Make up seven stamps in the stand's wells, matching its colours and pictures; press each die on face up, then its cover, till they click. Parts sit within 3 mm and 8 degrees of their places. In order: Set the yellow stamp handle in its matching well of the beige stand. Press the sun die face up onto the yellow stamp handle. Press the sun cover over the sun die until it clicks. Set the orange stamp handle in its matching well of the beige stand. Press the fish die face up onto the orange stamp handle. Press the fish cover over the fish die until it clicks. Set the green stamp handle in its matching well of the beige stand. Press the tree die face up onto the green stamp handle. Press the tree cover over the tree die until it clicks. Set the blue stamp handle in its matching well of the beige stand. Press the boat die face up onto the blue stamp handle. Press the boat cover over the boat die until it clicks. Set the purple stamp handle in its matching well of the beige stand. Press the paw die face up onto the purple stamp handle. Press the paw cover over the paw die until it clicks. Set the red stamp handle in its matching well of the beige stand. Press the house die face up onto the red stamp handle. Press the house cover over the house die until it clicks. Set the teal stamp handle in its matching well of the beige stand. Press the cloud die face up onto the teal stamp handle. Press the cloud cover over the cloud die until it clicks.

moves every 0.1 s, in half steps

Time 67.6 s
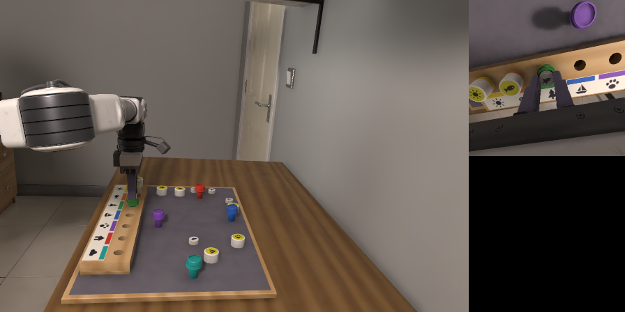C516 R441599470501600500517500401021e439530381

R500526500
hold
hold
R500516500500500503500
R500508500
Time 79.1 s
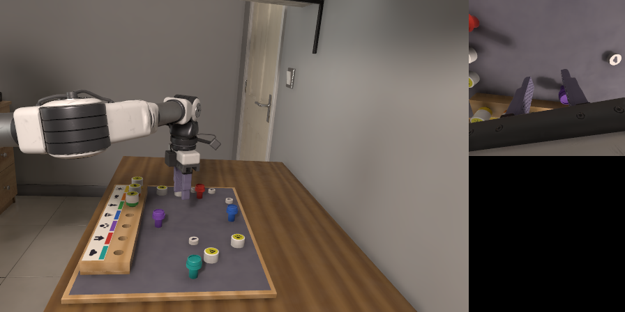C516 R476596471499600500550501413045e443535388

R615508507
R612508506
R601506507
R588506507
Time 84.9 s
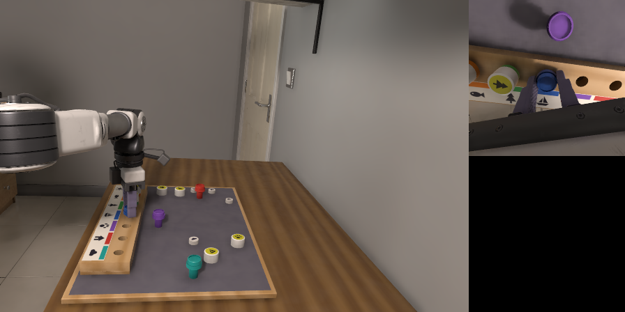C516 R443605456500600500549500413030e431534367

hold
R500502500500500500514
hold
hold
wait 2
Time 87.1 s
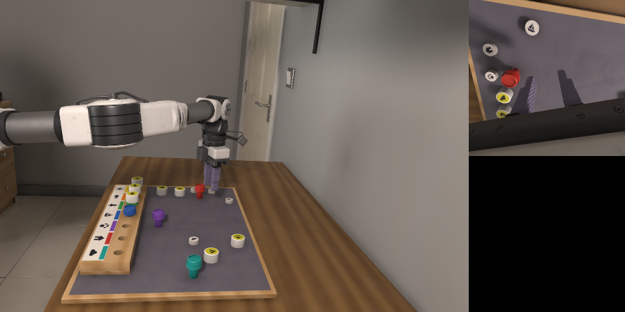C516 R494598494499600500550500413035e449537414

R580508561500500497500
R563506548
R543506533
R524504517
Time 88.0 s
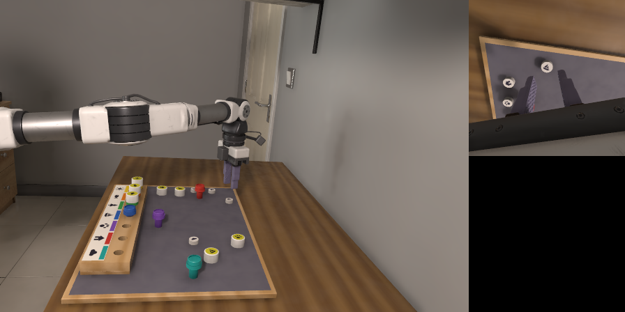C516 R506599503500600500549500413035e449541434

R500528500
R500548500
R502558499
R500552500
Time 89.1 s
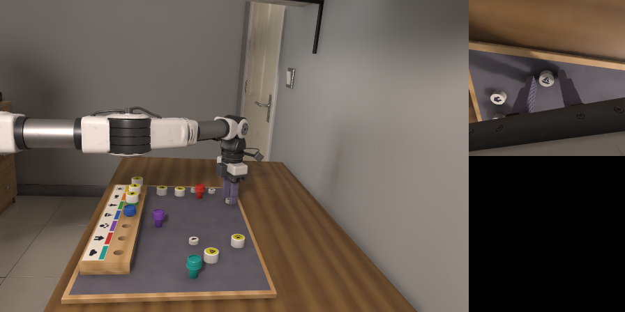C516 R506612503500600500549500413035e450547434

hold
hold
hold
hold
hold
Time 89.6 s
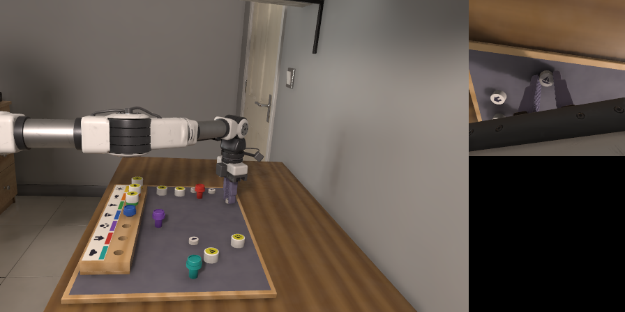C516 R506612503500600500549500413021e450547434

R500492500
R499474498
R489450491
R472426478
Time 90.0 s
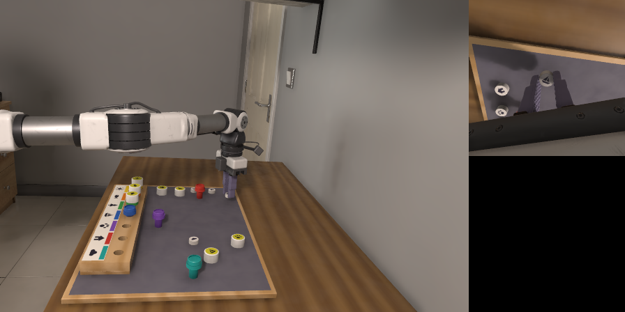C516 R505605502500600500550500413021e450544432

R450422460
R429438445
R414462433
R408482428
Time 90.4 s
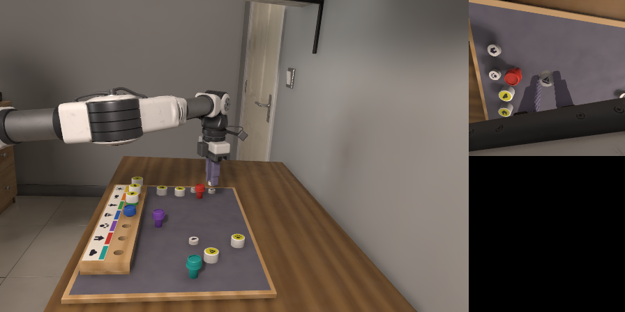C516 R493594493501600500550500413021e449535414

R404494426
R404500426
R405502425
R405502425
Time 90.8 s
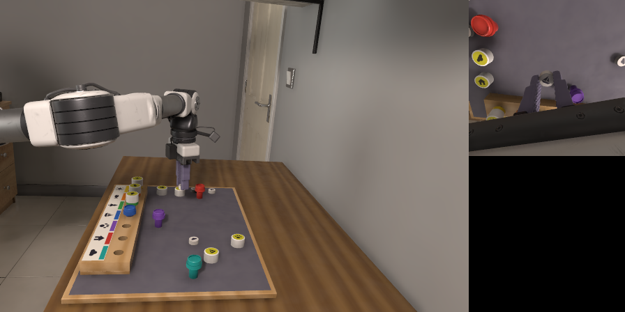C516 R473593478501600500550500413021e444532393

R404502426
R405502428
R409502430
R417502434500500503500
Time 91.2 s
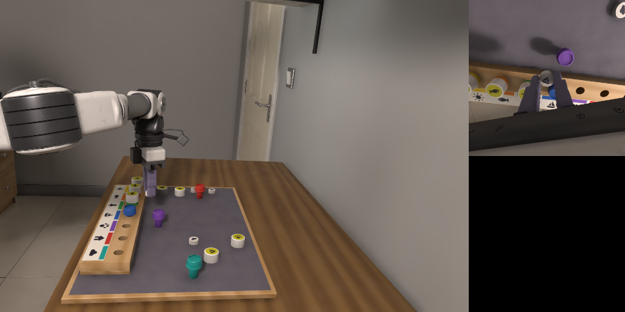C516 R452593462501600500550500413021e436530376

R434502448
R454502466
R476500483
R490500493
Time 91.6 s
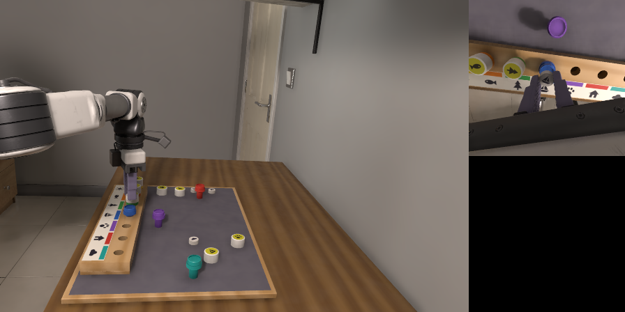C516 R443593456500600500550500413021e430529367

hold
hold
hold
R500518500
R500536500
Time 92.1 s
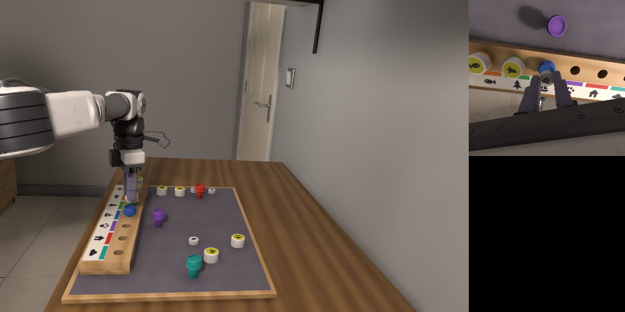C516 R443595456500600500549500413021e430530367

R500536500
R500522500
R500514500
R500516500
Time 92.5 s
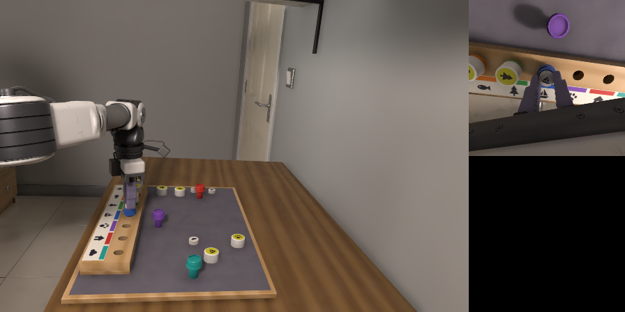C516 R443599456501600500550500413021e431532367

R500522500
R500526500
hold
hold
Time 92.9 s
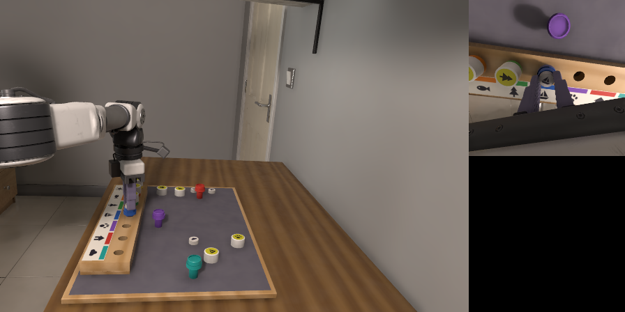C516 R443600456501600500550500413021e431533367

R500514500
R500506500
R499498498
R499492498
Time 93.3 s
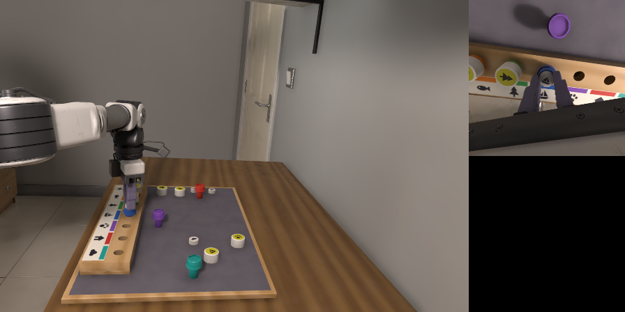C516 R443600456500600500550500413021e431533367

hold
R500494500
hold
hold
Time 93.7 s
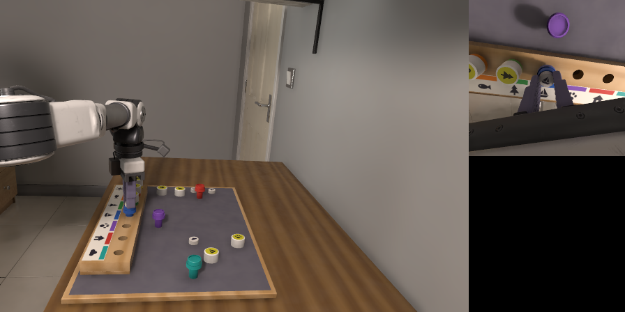C516 R443599456500600500550500413021e430532367

R500504500
R500508500500500500514
hold
hold
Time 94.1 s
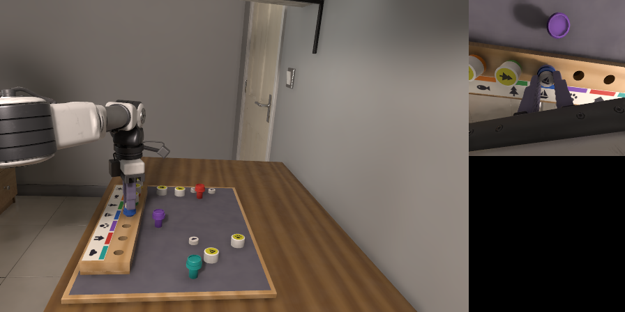C516 R443600456500600500550500413021e430532367

hold
hold
hold
R502500499500500500510
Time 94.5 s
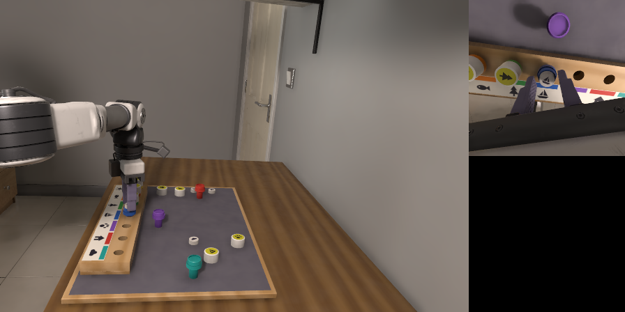C516 R443600456500600500550500413042e431532367

R509488496
R521478488
R551478471500502500500
R581490455500504500500
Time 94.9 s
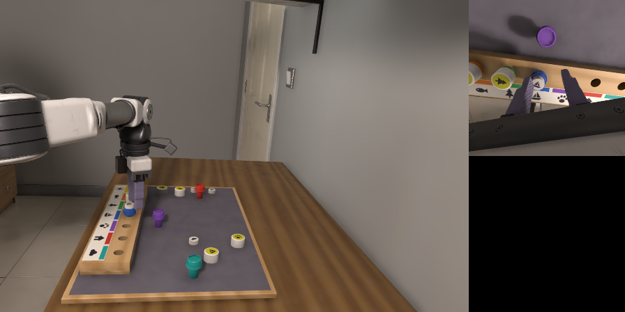C516 R448597453500600500549500413045e429531365

R598500445500506500500
R603506442500506500500
R603506442499506498500
R602508440499506498500
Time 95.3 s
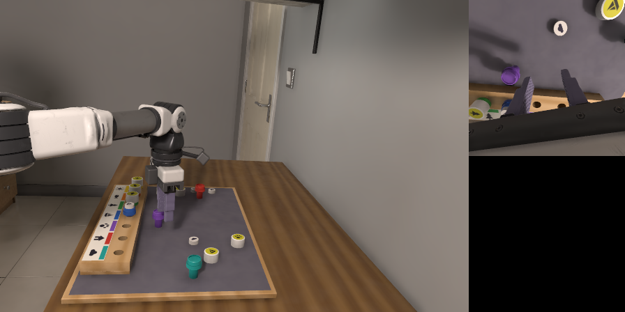C516 R471597440500600500545500411045e426534362

R602508440499506498500
R603506442
R595506448499504498500
R583506454499504498500
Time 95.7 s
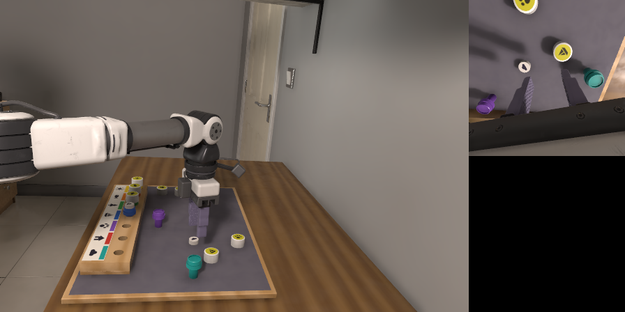C516 R488599429500600500543500410045e428537362

R560504467499504498500
R538502481
R517502490
hold
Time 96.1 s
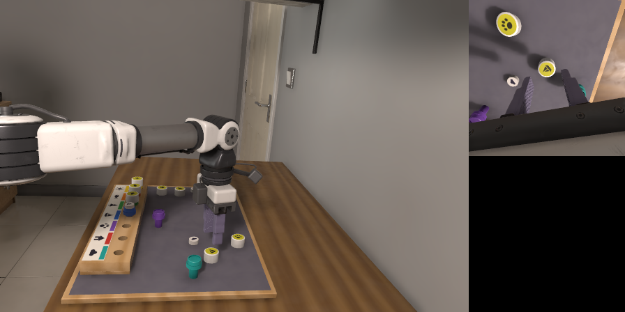C516 R497599423500600500541500409045e430538364

hold
hold
hold
R500512500
R500526500
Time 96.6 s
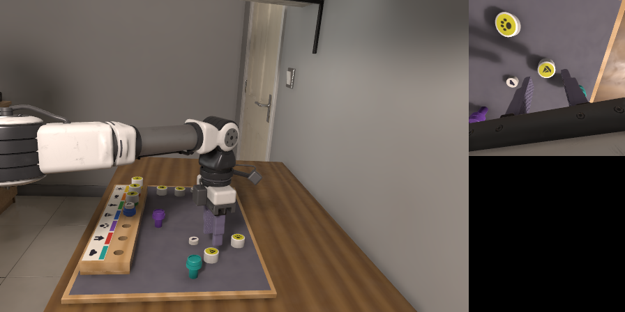C516 R497600424500600500541500409045e430538364

R500544500
R500552500
R500546500
R500530500
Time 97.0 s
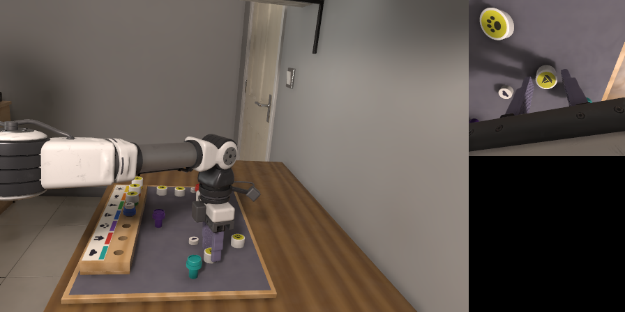C516 R497610424500600500541500409045e430543364

R500514500
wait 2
R500500500500500500460
R500500500500500500460
R500500500500500500460
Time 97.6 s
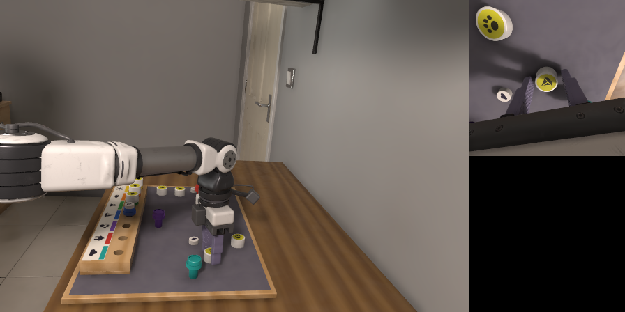C516 R497611424500600500541500409045e430544364

hold
R500498500500500500464
hold
R500498500
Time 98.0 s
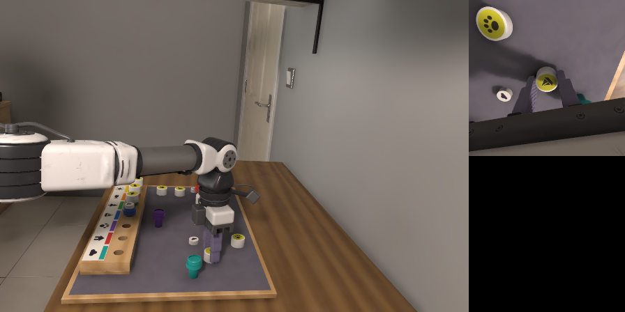C516 R497611424500600500541500409032e430543364

R498486501
R495466503
R481440511
R462424522
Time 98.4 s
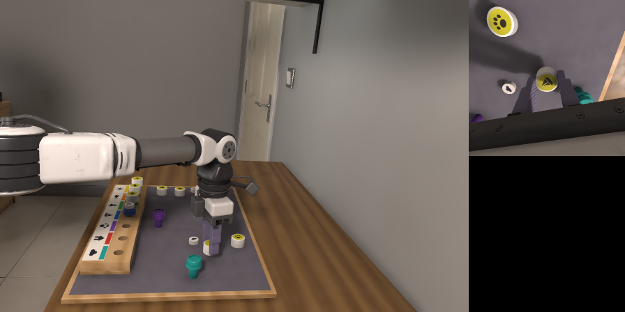C516 R496605424500600500541500409032e429540364

R438430537
R419448545501500502500
R408470553
R403486554
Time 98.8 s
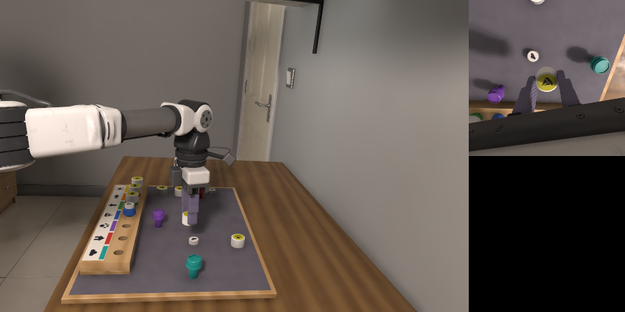C516 R481593433501600500541500409032e426533362

R400498556
R401500558
R399500559
R403502556
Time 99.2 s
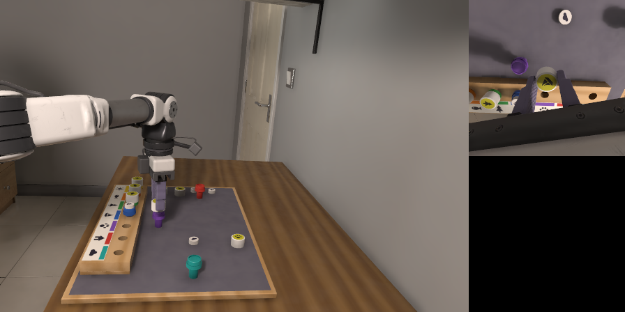C516 R461592445501600500541499409032e426530362

R411502551
R423500544
R444500532
R465500520
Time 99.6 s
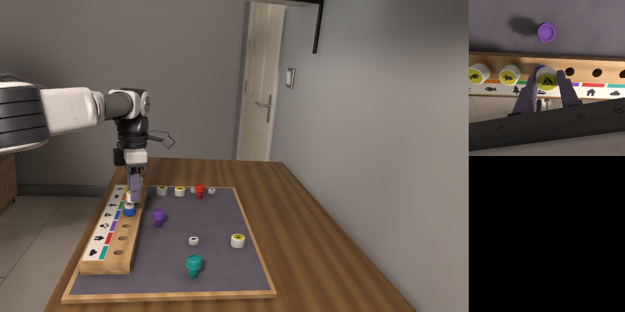C516 R446593454501600500541499409032e429528366

R484500509
hold
hold
hold
R500514500
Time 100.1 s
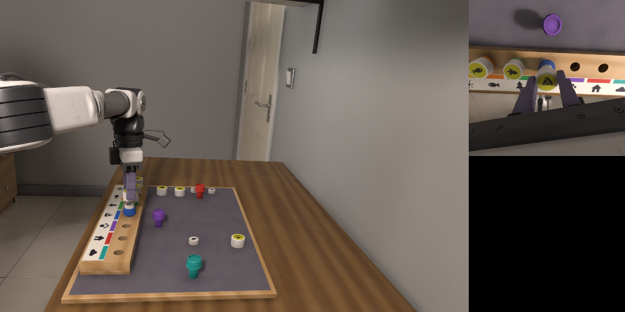C516 R443593456500600500541500409032e429528367

R499526498
R497528500
R500518500
R500514500
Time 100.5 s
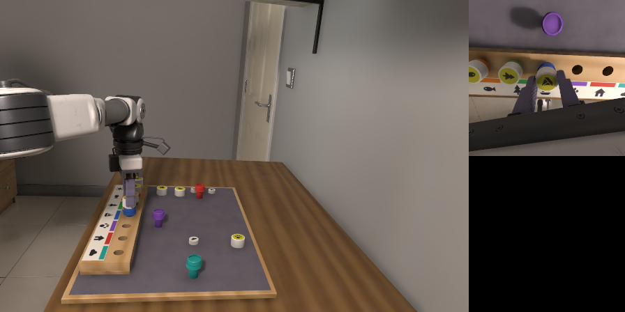C516 R443597455500600500541500409032e430530367

R500514500
R500516500
R500520500
R500522500
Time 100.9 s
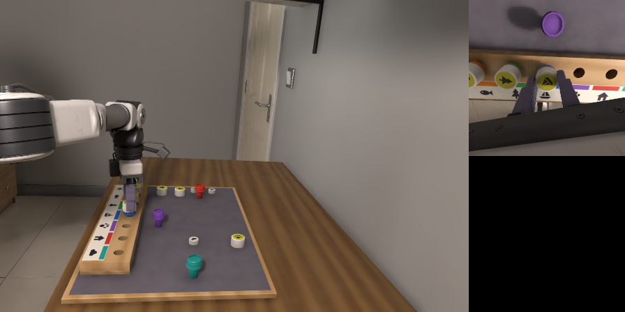C516 R443600455500600500541500409032e430531367

R500524500
R500526500
hold
R499512498
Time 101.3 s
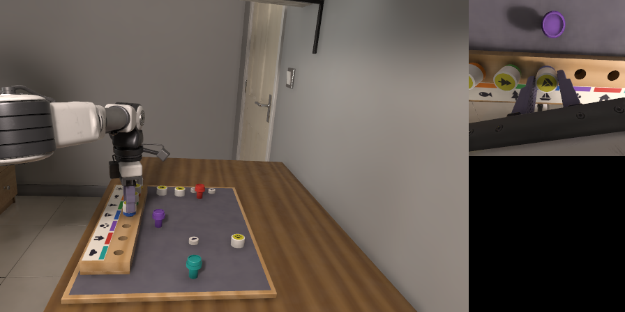C516 R443601456501600500541500409032e431532367

R499502498
R499496498
R499488498
R500488500
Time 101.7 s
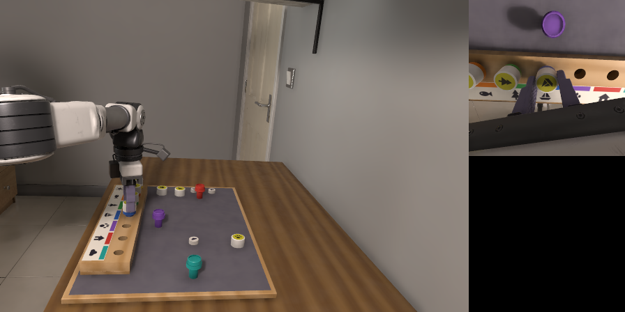C516 R443600456501600500541500409032e430531367

hold
hold
hold
R499506498
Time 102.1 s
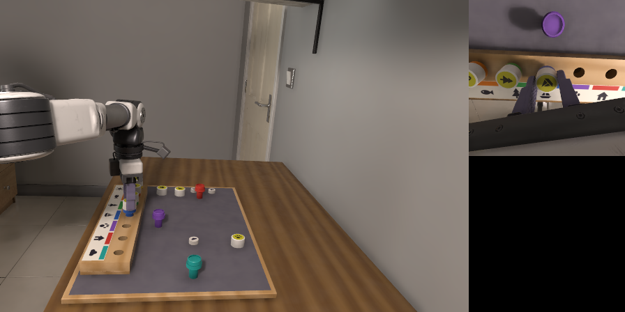C516 R443600456500600500541500409032e430531367

R499510498500500500513
R500510500
hold
hold
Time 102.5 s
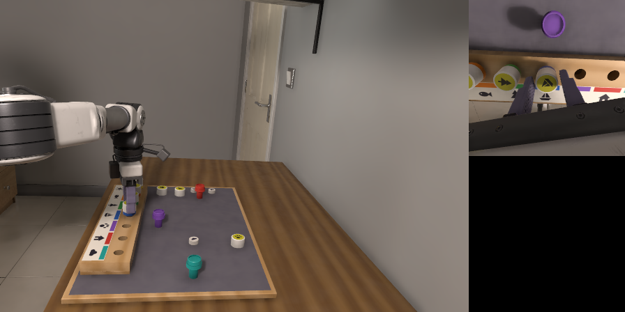C516 R443601456500600500541500409040e430532367

hold
hold
R500498500
R500486500
R504474499
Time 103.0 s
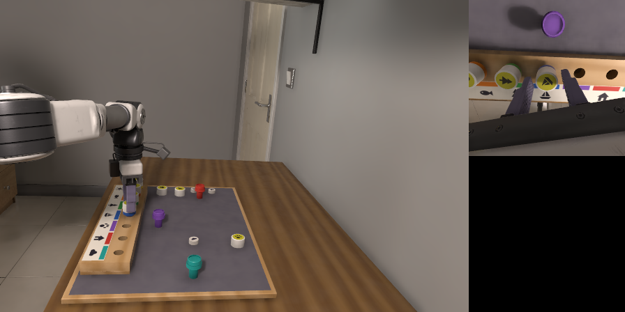C516 R443600456500600500541500409045e430531367

R531470503
R562478505
R577494509
R573512507
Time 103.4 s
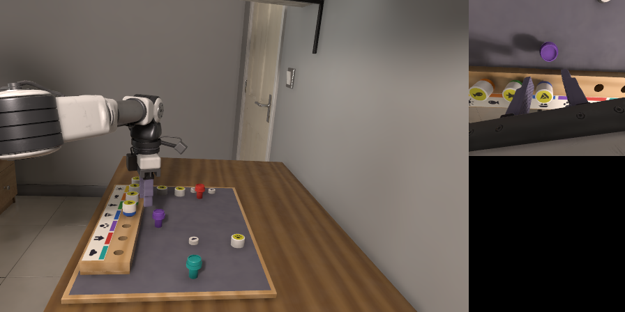C516 R455596456500600500541500409045e432530369

R552516505
R533514501
R516506501
hold
